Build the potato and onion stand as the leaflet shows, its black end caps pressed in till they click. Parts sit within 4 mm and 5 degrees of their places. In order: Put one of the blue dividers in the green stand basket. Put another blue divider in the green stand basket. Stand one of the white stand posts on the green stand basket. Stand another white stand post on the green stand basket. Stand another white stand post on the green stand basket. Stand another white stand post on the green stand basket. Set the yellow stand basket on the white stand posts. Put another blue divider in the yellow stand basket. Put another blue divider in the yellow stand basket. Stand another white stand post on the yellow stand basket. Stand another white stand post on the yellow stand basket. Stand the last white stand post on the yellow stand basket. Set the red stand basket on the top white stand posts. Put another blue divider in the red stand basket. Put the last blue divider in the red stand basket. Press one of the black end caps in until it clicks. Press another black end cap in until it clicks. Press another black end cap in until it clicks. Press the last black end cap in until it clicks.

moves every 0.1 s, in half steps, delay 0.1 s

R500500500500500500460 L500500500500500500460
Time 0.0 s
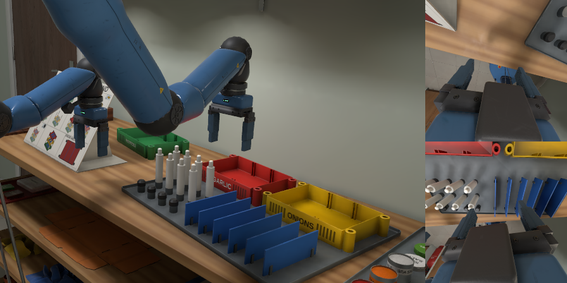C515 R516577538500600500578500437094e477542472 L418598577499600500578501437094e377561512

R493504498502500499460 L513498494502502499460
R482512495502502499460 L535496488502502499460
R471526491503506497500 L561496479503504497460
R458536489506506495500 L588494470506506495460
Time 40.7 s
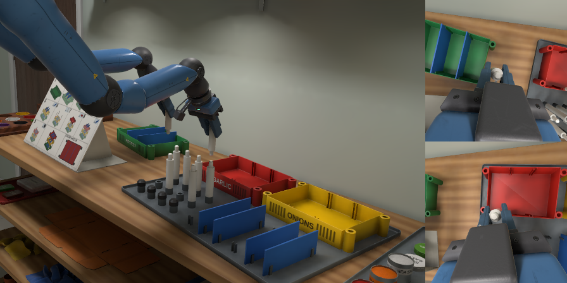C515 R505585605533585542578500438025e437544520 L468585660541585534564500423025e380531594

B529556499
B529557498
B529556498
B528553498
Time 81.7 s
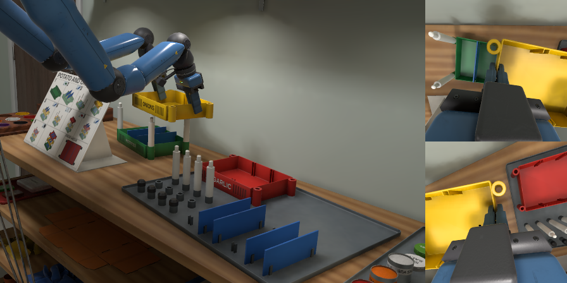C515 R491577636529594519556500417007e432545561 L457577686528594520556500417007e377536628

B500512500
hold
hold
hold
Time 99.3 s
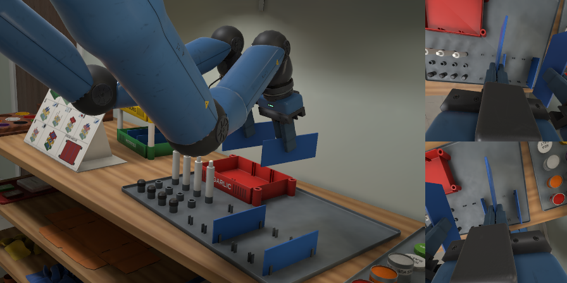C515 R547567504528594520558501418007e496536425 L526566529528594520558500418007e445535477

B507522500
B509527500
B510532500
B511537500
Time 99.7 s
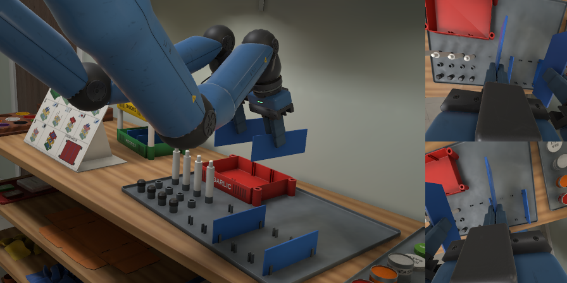C515 R541567515528594520558500418007e490536436 L520567540528594520558500418007e439535488

B513541500
B515545500
B516549500
B517553499
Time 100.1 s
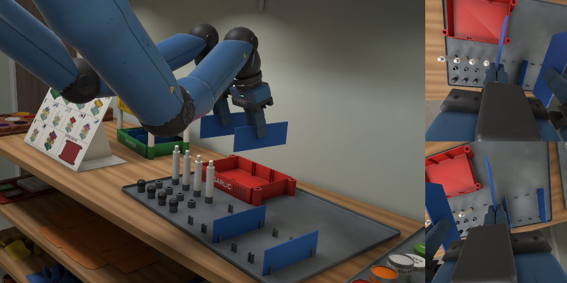C515 R531567534528594520558500418007e480536454 L510567559528594520558500418007e429535506

B518557499
B520560500
B520562500
B521564500
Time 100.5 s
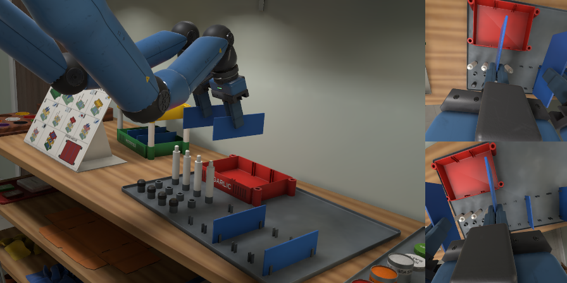C515 R518567558528594520558500418007e467536479 L497567583528594520558500418007e416535531

B521566500
L500498500 B522568500
B522569500
B522568500
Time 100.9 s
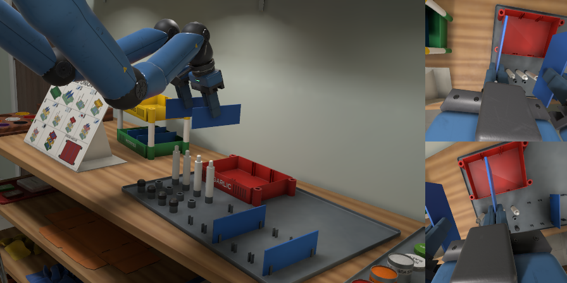C515 R503567586528594520558500418007e452536507 L482567611528594520558500418007e401534559

B522568500
B522568499
B522568499
B521566500
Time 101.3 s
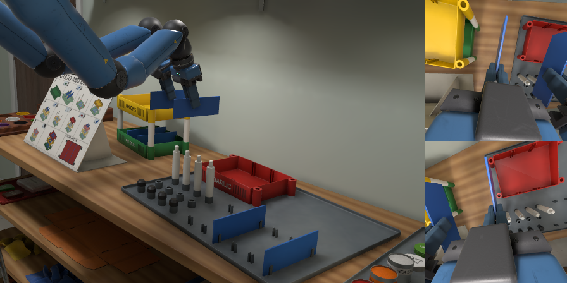C515 R488567614528594520557500418007e436536534 L467567639528594520557500418007e386534587

B520564500
B520562500
B519559500
B518556500
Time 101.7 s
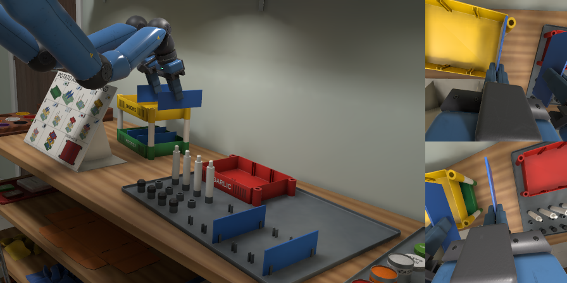C515 R473567640528594520557500418007e423536560 L453567665528594520557500418007e372534612

B517553500
B516550500
B515546499
B513541499
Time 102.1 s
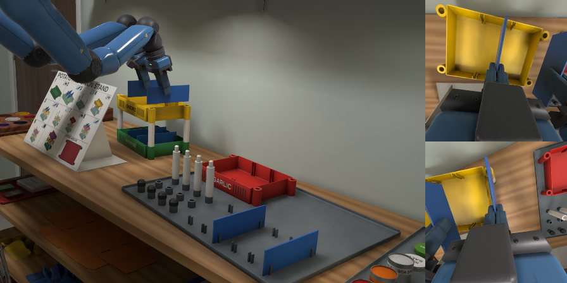C515 R463567660528594520557500418007e411536581 L442567685528594520557500418007e361534633

B512536500
B510531500
B509526500
B507521500
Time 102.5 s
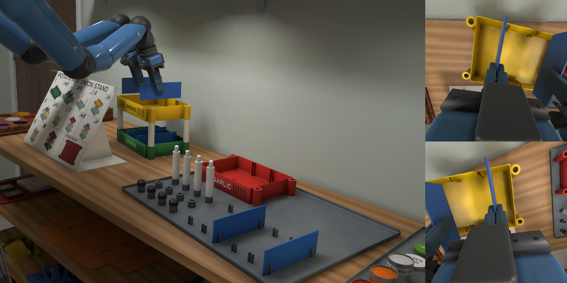C515 R455567674528594519557500418007e404536594 L435567699528594519557500418007e354534646

B505516500
B503511500
hold
hold
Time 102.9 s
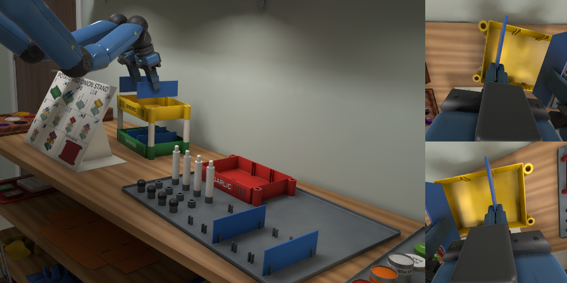C515 R453567678528594519557500418007e402536599 L432567704528594519557500418007e351534651

hold
hold
hold
hold
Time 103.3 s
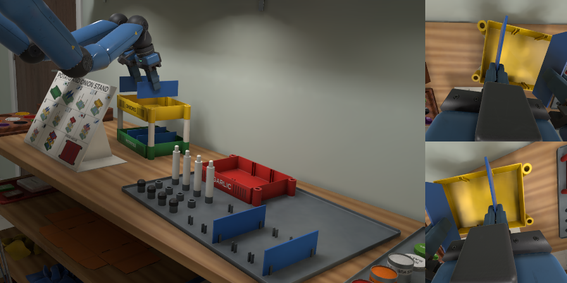C515 R454567677528594520557500418007e402536598 L433567702528594520557500418007e352534650

R504498496 L504502496
R515498484 L517504486501500499500
R529496473 L532508473503502497500
R538494464499500501500 L539512465504502496500
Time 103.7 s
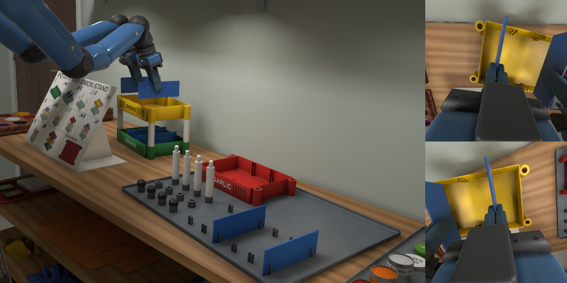C515 R456566675528594520557500418007e403537597 L436568700529593520557500418007e353534649

R532496470 L532508470
R521498481 L521506478501500496500
R508498491 L508502491
L500500500
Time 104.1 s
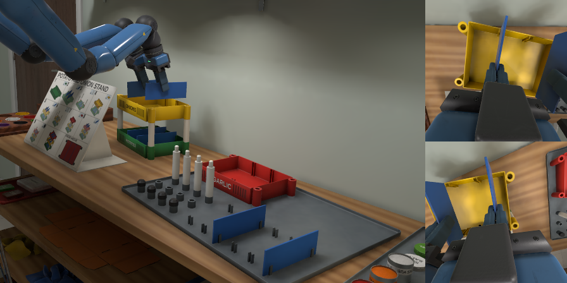C515 R462566670527594519557500418007e406537595 L442570695532592522557500418007e354534646

hold
hold
hold
R501498499
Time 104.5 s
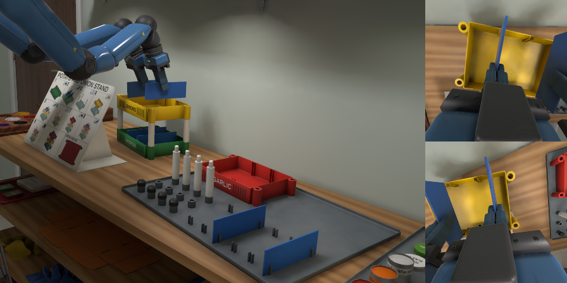C515 R462566670527594519557500418007e406538595 L442569696532592522557500418007e354534646

R501498499 L503500497
R501498499 L503500497
R501498499 L500498497
hold
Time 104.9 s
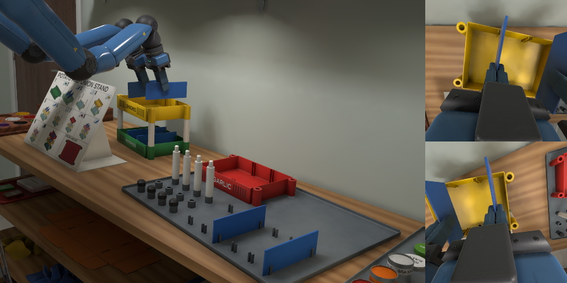C515 R462566670527594519557500418007e406537595 L442569695532592522557500418007e355534646

hold
hold
L499502501501502501500
L497506503
L499508501
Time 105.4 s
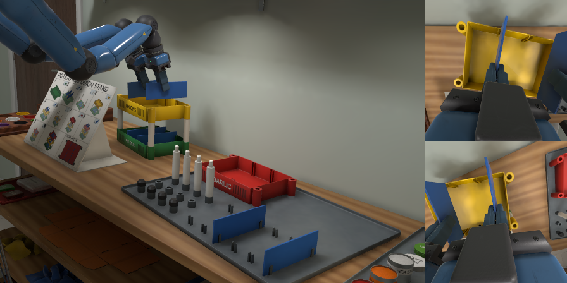C515 R462566670527594519557500418007e406537595 L442570695532592522556501417007e355534646

L497510500
L497508497
L496506496499500501500
L497504497
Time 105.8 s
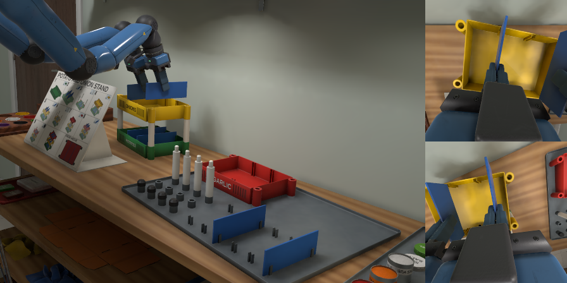C515 R462566670527594519557500418007e406537595 L441572695531593522556501417007e354535646

L500504500497500503500
L501508501497500506500
L501512501497500506500
L500520500
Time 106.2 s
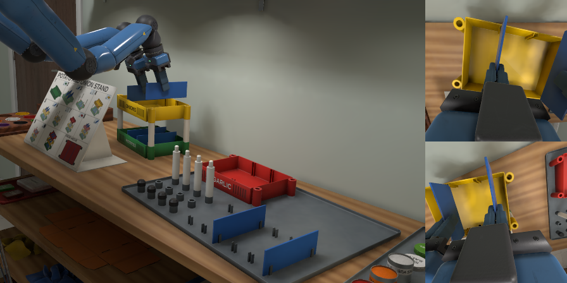C515 R462566670527594519557500418007e406537595 L442574695528594520556501417007e356533647

L500526500
L500530500
L500530500
L500524500
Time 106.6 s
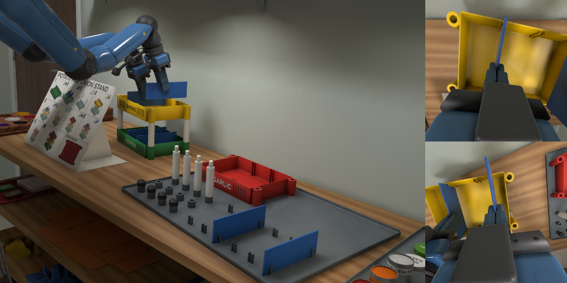C515 R462566670527594519557500418007e406537595 L442581695528594519556501417007e355533647

L500516500
L500508500
hold
hold
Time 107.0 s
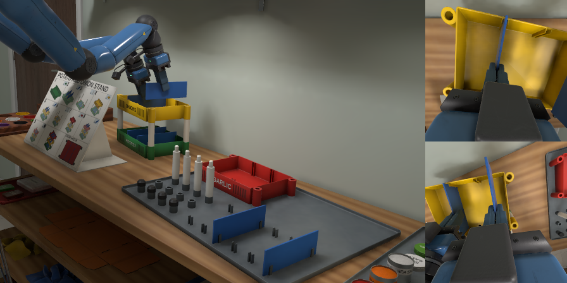C515 R462566670527594519557500418007e406537595 L442583695528594520556501417007e355533647

hold
L500502500499500501521
hold
L500502500500500500500
hold
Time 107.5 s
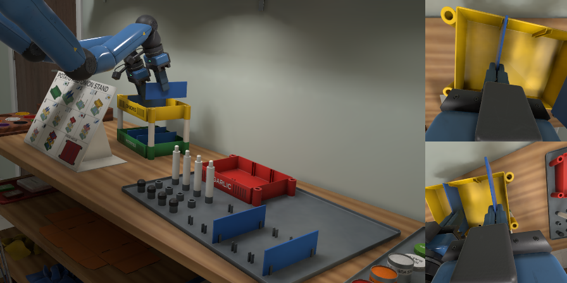C515 R462566670527594519557500418007e406537595 L442583695527594519556501417021e355533647

hold
hold
L499488499
L499470499
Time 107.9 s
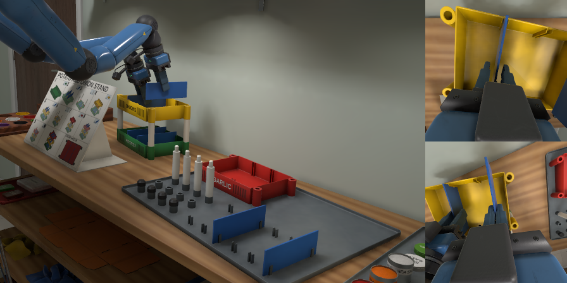C515 R462566670527594519557500418007e406537595 L442583695527594519556501417028e355533647

L496452504
L487436513
R494500503 L472440526
R487500510 L457458539
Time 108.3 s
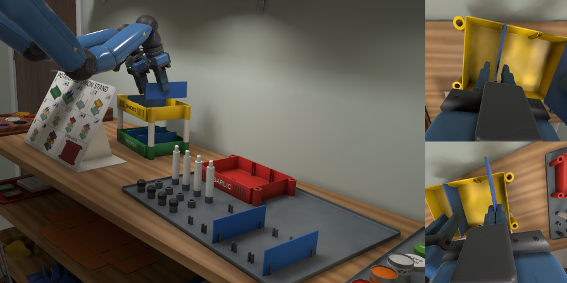C515 R462566670527594519557500418007e406537595 L440572697528594520556501417028e355532649

R475504523 L458478538
R461508540500502500500 L476490522
R462512539501502496500 L492498506
R475514526504500493500
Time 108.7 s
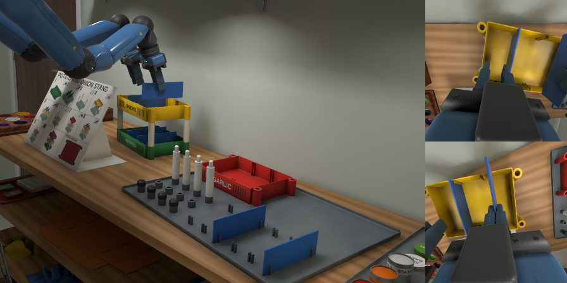C515 R456567676528594519557499418007e403536598 L433567704528594519556500417028e352534651

R487512510506500494500
hold
hold
R500500500
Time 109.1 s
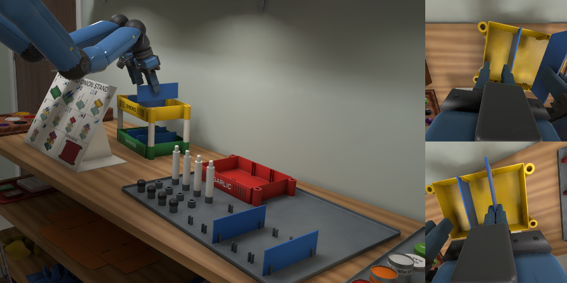C515 R453569678531593521556500417007e401538598 L433567703527594519556501417028e352534651

L499500501
hold
L499500501
R499500501 L497500503
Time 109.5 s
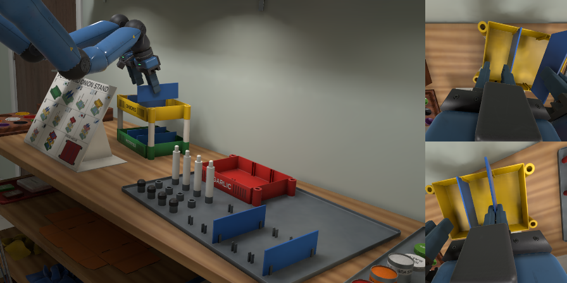C515 R453570679531593521556500417007e401538598 L433567704527594519556501417028e352534651

hold
hold
R497502500
R497504497501498499500
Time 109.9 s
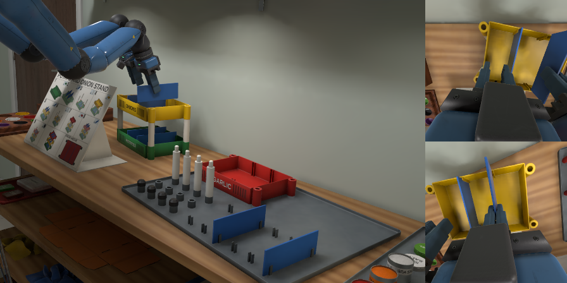C515 R453570679531593521556500417007e401537598 L433568704527594519556501417028e352534651

R497508497
R499510499
R497508497
R496504496499500501500
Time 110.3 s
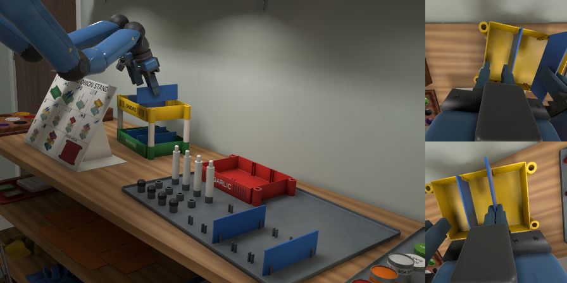C515 R453572679532592522557500418007e400539597 L433568704527594519556501417028e352534651

R497504497497500503500
R500506500497500506500
R501508501497500506500
R501512501497500503500
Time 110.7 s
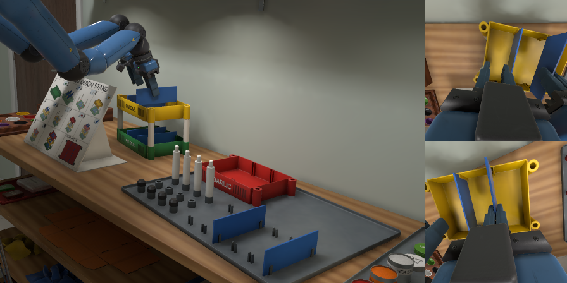C515 R453573678529594520557500418007e401538597 L433568704527594519556501417028e352534651

R500520500499500501500
R500528500
R500530500
R500530500
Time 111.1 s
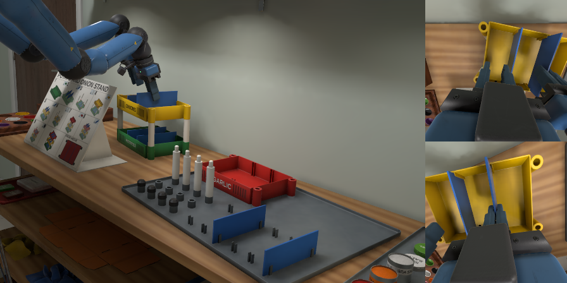C515 R453578679528594519557500418007e401538597 L433568704527594519556501417028e352534651

R500524500
R500516500
R500508500
hold
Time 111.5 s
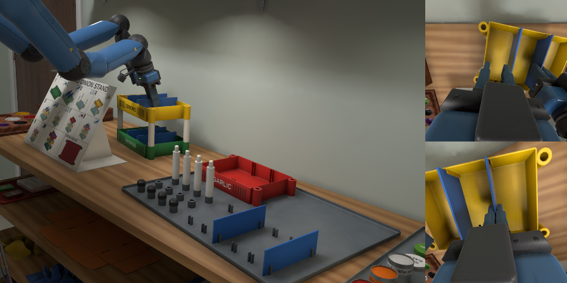C515 R453583679528594519557500418007e401538597 L433568704527594519556501417028e352534651

hold
hold
R500500500
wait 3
R500500500500500500521
hold
hold
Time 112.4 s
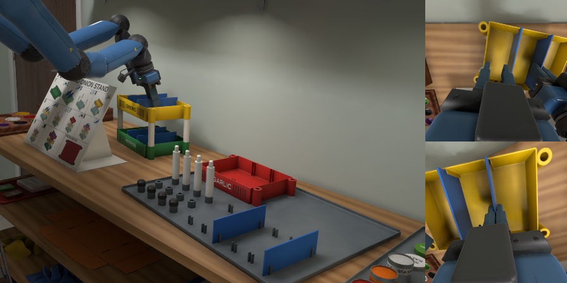C515 R453583679528594519557500418007e401538597 L433568704527594519556501417028e352534651

hold
hold
hold
R500492500 L499492499
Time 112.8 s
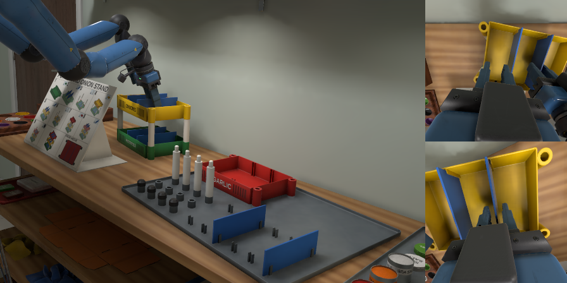C515 R453583679528594519557500418028e401538597 L433568704527594519556501417028e352534651

R499476499 L499474499
R496466496500498500510 L497466497500500500510
R490474490500494500500 L491484489500498500500
R480484483500488500500 L485504478500496500500
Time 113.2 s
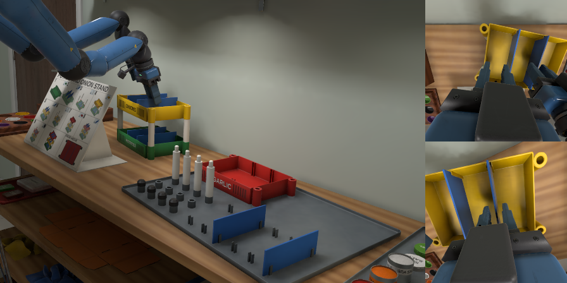C515 R453578678528594520558500419028e401539596 L432563704527594519556501417028e352534651

R467480474500480500500 L475518462500494500500
R457474467500474500500 L468524452500492500500
R454472464500472500500 L464524448499490499500
R458476468500474500500 L467520454499490499500
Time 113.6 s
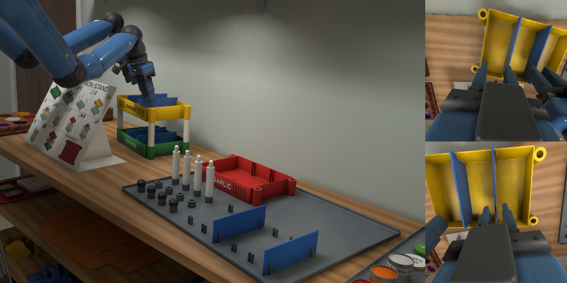C515 R445573672524594524571500429033e397546590 L427567695527594521561500420038e346543644

R470482476500480500500 L478516468500494500500
R481490488500488500500 L487512482500496500500
R493498496
hold
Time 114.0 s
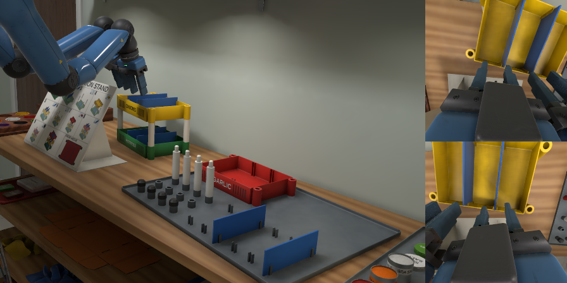C515 R439570668521594527579500439038e395548586 L422570689527594522564500423038e342547641

hold
hold
L499498499
hold
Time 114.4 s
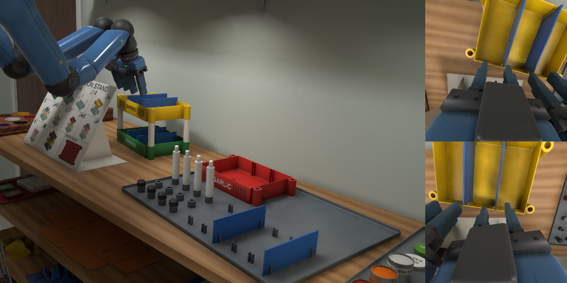C515 R439570668521594527579500439038e395548587 L422570689526594522564500423038e342547641

R499498499 L500498497
hold
hold
hold
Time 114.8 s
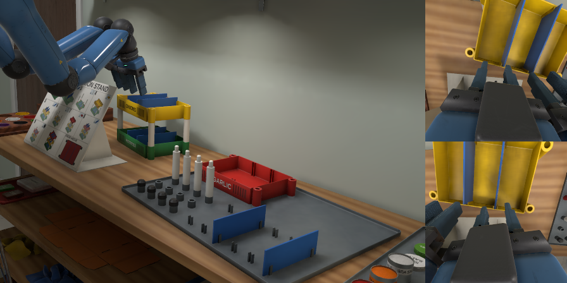C515 R439570668521594527579500439038e395548587 L422570689526594522564500423038e342547641

B499498500
B498493500
B496488500
R503498494 B493483500
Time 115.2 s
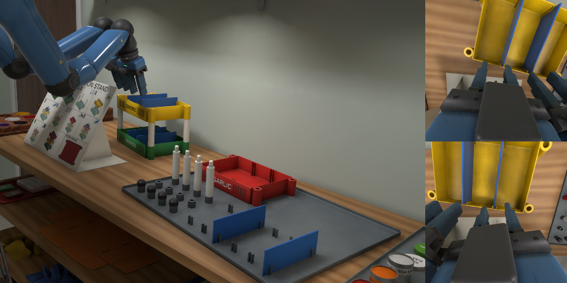C515 R440570666521594527579500439038e396548584 L423570687527594521564499423038e344547638

B491477500
B490472500
L500498494 B489468500
B487464500
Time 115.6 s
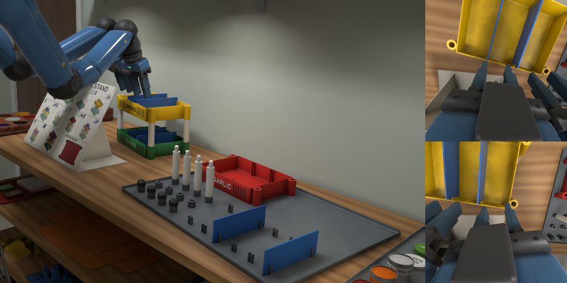C515 R446570654521594527579500439038e402548573 L429570675527594522564499423038e349547627

B485460501
B484457501
B484454500
B483451500
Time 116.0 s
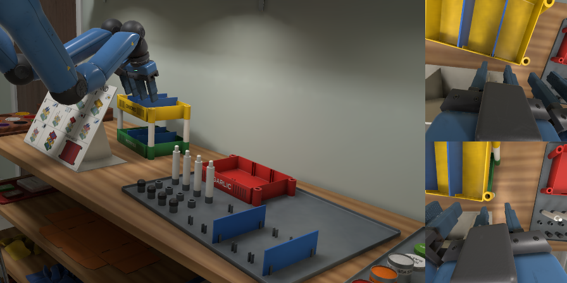C515 R455570636521594527579500439038e411548555 L438570657527594522564499423038e358547609

B481450500
B481449500
B481448500
B481448500
